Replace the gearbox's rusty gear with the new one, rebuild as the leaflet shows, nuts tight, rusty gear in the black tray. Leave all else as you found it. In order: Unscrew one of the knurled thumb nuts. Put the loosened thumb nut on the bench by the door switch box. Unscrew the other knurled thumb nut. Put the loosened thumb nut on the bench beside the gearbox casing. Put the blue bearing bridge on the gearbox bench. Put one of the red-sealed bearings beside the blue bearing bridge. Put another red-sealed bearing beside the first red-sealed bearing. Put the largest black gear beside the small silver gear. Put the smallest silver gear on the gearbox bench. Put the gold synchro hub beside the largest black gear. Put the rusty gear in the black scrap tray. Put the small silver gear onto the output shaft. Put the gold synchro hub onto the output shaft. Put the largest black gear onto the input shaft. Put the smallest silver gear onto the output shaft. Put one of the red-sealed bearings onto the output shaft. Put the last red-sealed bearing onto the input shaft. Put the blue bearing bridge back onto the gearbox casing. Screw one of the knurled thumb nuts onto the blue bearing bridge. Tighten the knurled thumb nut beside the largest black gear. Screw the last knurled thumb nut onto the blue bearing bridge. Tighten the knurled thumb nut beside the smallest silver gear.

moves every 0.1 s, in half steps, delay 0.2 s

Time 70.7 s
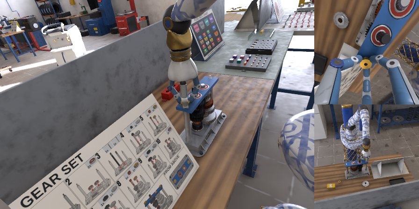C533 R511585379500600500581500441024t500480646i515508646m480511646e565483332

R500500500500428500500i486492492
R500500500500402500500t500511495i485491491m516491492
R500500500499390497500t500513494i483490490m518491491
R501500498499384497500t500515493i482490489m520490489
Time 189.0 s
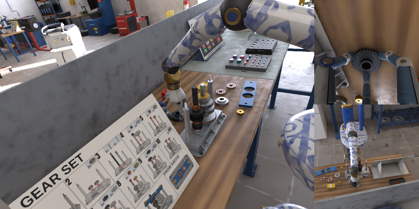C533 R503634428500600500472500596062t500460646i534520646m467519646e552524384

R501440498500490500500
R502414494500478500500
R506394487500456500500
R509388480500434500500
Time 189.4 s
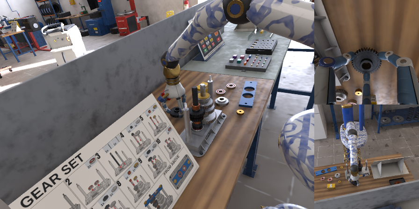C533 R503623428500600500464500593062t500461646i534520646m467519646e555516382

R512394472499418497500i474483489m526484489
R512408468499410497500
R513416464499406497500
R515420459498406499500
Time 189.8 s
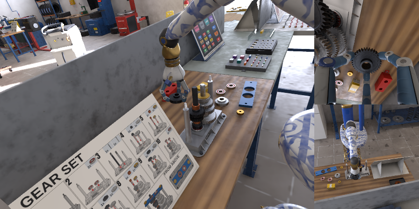C533 R505602423500600501421500561062t500461646i534520646m467519646e563502379

R519416450498406499500
R521414440499414497500
R523420436499434497500
R524430439498456499500
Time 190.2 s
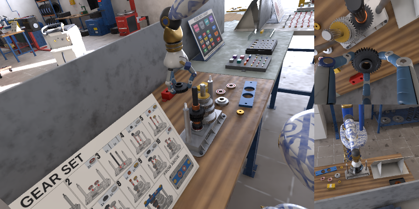C533 R509585412500600501400500499062t500461646i534520646m467519646e573489373

R518450453498476499500
R512470468498488499500
R505486483
hold
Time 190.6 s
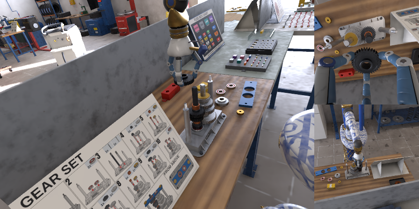C533 R513574402500600501403500477062t500461646i534520646m467519646e580482367

hold
hold
hold
hold
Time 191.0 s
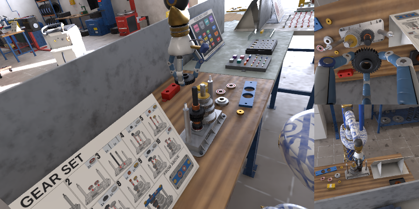C533 R513574402500600500403500476062t500461646i534520646m467519646e580481366

hold
R507492488
R517490477
R529494462
R533502458i474482490m525483489
R522512468
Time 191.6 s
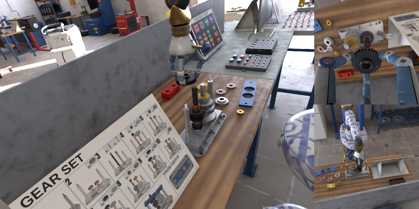C533 R516573398500600500403500476062t500461646i534520646m467519646e583478363

R511520485
R502522496
R500516500
R500508500
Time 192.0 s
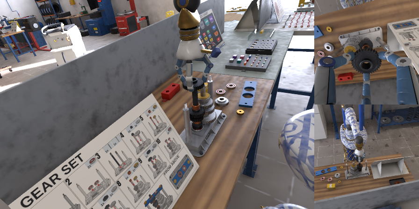C533 R520577393500600500403500476062t500460646i534519646m467519646e585477361

hold
hold
hold
R500510500
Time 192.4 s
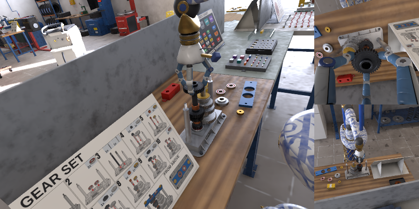C533 R520579393500600500403500476062t500460646i534519646m467519646e584478362

R500524500
R502542501
R502550501
R500552500
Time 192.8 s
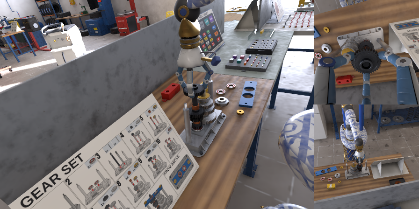C533 R520584393500600500403500476062t500460646i534519646m467519646e582479363

R501546498
R501532498
R500520500
R500508500
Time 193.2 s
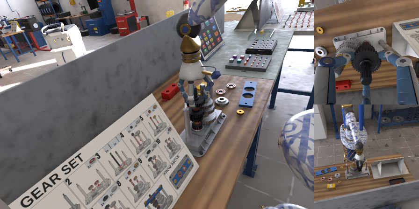C533 R520594393500600500403500477062t500460646i534519646m467519646e579482366

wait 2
R500504500t500512497i487491496m513491496
R500502500t500501500i499500500m500500501
Rt500499500i501500500m499500500
R500498500t500499500i501501500m499501500
R501486498t500498500i501501500m499501500
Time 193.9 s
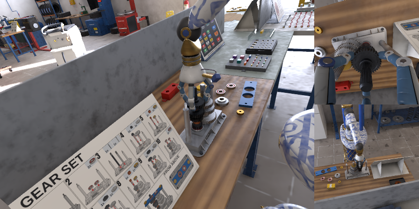C533 R520595393500600500403500477065t500459646i536520646m466519647e578482367

R500466500t500498500i502501500m498501500
R503436503t500495500i504502500m495503500
R508410508t500497500
R518396525m497502500
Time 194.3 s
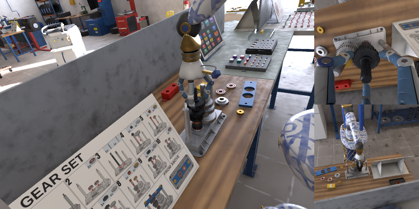C533 R520588393500600500403500476071t500456646i538521646m463521646e581480364

R533398545i501501500
R551420570
R564444588499502497500
R571478598
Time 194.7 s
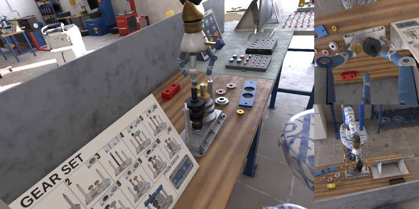C533 R526568402499600500403499476076t500454646i540523646m461523646e590475361

R573506599500504500500
R572532596
R569552593501504498500
R560574582501504498500
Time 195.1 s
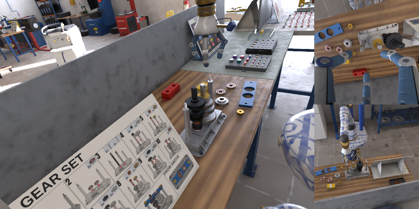C533 R541567423499600500402499478076t500454646i540523646m461523646e594477368

R554588573e504534562
R546598561503504499500
R539608551
R528616540
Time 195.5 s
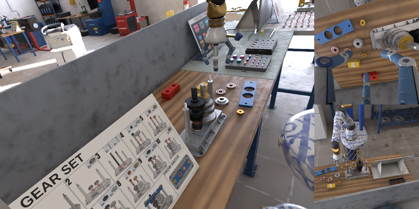C533 R552585439500600499402500481076t500454646i540523646m461523646e594484381

R522616529502502501500
R514610519
R509600510
R503574503
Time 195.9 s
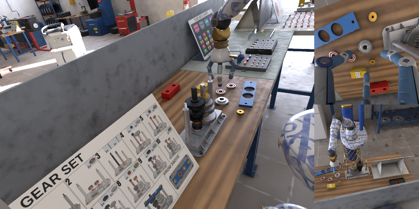C533 R557609446500600499402500482076t500454646i540523646m461523646e591495393

R500550500
R499526497
R498508499
hold
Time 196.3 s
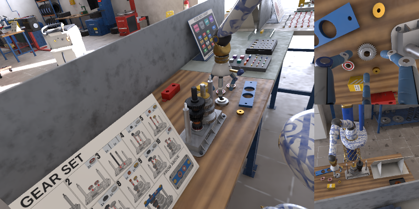C533 R558621446500600500402500482076t500454646i540523646m461523646e589501398

hold
hold
R499512497t500501500
R500528496
R500544496
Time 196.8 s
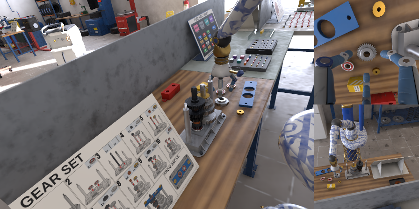C533 R558622446500600500402500482076t500454646i540523646m461523646e589502398

R501550498
R501546498
R501532498
R500516500
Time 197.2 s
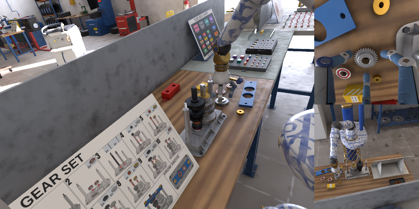C533 R558631445500600500402500482075t500455646i540523646m461523646e587507401

hold
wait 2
Rt500505500i496498500m504498500
hold
Rt500505500i496498500m504498500
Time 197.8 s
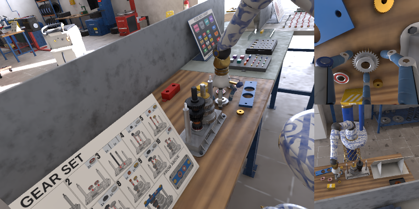C533 R558634445500600500402500482074t500456646i539523646m461522646e587509402

Rt500505500i496498500m504498500
Rt500505500i496498500m504498500
Rt500500501i496498500m504498500
Rt500499500i496498500m504498500
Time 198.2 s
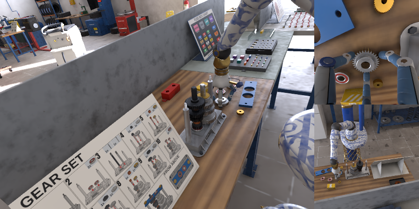C533 R558634446500600500402500483061t500462647i534520646m466519647e587509402

Ri496498500m504497500
Ri496497500m504497500
Rt500505499i496498499m504498499
Rt500514497i486492495m515492495
Rt500521493i476486489m525486489
Rt500523492i473484487m528484487
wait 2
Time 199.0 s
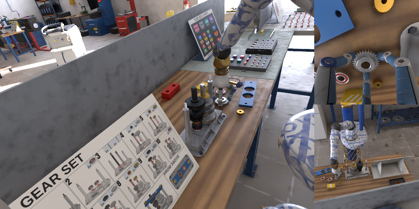C533 R558634445500600500402500483054t500463646i530518646m470517646e587509402

R500484500
R500464500500502500500
R499432497500510500500
R498402495500524500500
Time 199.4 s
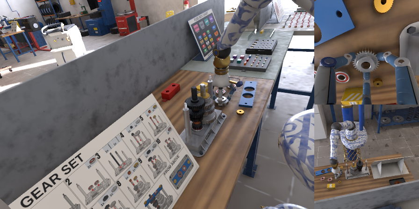C533 R558631445500600500401500483054t500463646i530518646m471517646e587507401

R495382491500544500500
R493376486500564500500
R488380477500582500500
R482390471500594500500
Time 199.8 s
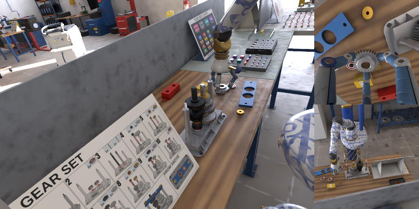C533 R557605443500600501402500520054t500463646i530518646m471517646e589493390

R478398460499602502500
R474410450499600502500
R464420432500596500500
R452434414498588499500
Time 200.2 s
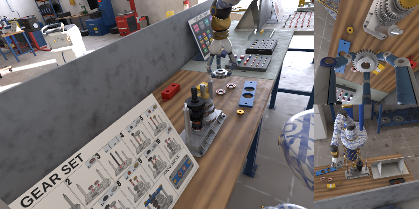C533 R553588436499600501433499574054t500463646i530518646m471517646e588482375

R449460406498566499500
R453484410498544499500
R465498430500524500500
R476502455499512502500
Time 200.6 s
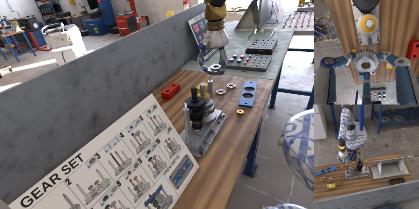C533 R543579417500600500477500597054t500463646i530518646m471517646e587476361

R489502480
R496500494
Ri473485488m526485488
hold
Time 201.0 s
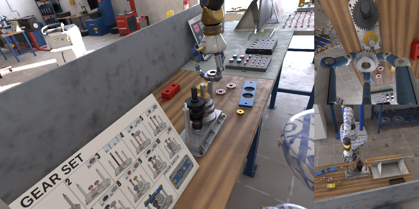C533 R540580411500600500482500598054t500463646i530517646m471517646e587476358

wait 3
R489494495
R473490491
R455494483
R448502480
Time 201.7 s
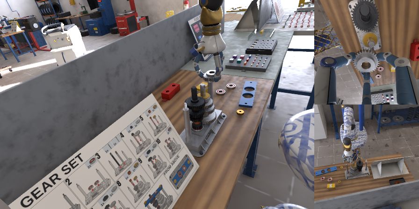C533 R538579410500600500482500598054t500463646i530518646m471517646e586476358

R462514486
R483522495500500500500
R496522498
R500516500
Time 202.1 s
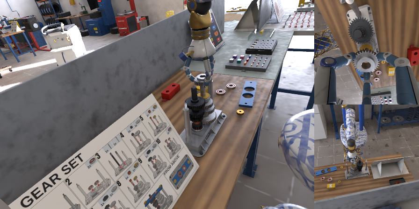C533 R530582407500600500482500598054t500463646i530518646m471517646e581478359

R500508500
hold
hold
R502510501
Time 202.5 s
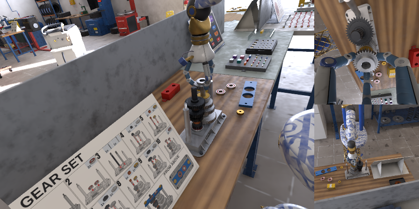C533 R530584407500600500482500598054t500463646i530518646m471517646e580479360

R502522501
R500526500
R501524498
R503514499
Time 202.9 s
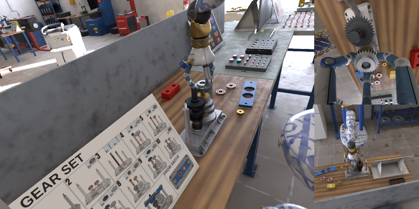C533 R530588407500600500482500598054t500463646i530518646m471517646e578480361

hold
hold
R500496500
hold
R500502500
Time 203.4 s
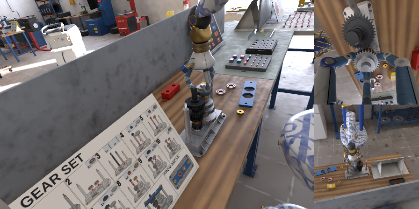C533 R530591407500600500482500598054t500463646i530518646m471517646e578481362

R500506500
R500506500
R500506500
R500508500
R500508500
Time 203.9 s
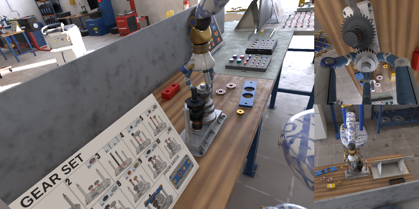C533 R530592407500600500482500598054t500463646i530518646m471517646e577481362

R500506500
R501506498
R500508500
R500508500
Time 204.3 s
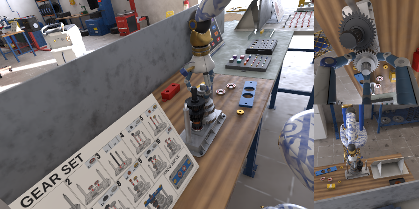C533 R530594407500600500482500598054t500463646i530518646m471517646e576482363

R500498500
hold
hold
hold
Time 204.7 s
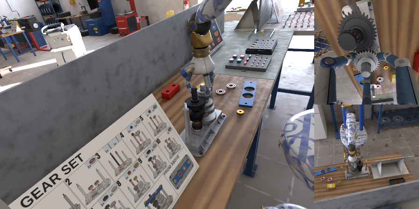C533 R530595407500600500482500598054t500464646i530518646m471518646e576482363

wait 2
Rt500520494i474486489
Rt500510498i487493496m513493496
Rt500499500i500500501m500500501
R500498500i501500500m499500500
R500494500t500499500i501501500m499501500
R502482501t500499499i501501499m499501499
R502464501t500497500i502501500m498501500
R506444507t500497500i503502500m497502500
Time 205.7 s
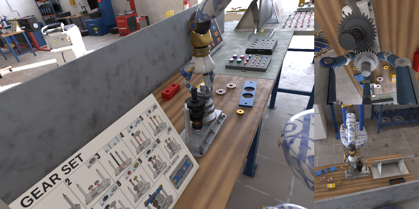C533 R530594407500600500482500598059t500461646i532519647m469519647e577481362

R512432518t500498500i503502500m496502500
R531448544t500499500i503501500
R550476571500498500500m497501500
R565510591500496500500
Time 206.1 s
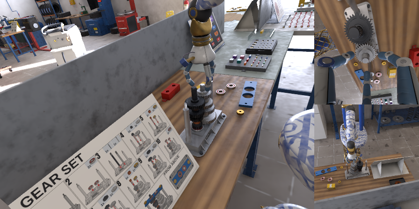C533 R532582410500600500482500598065t500458646i535521646m466521647e582478361

R570534600501494498500
R572548601501494498500
R570554600500492500500
R571560598500492500500
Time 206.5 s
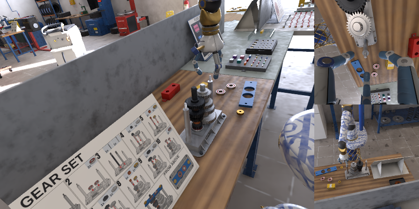C533 R545585429500600500479500598067t500458646i536521646m464521647e583483372

R568562594503492499500
R566566594503492499500
R565566593502492501500
R565568593502492501500
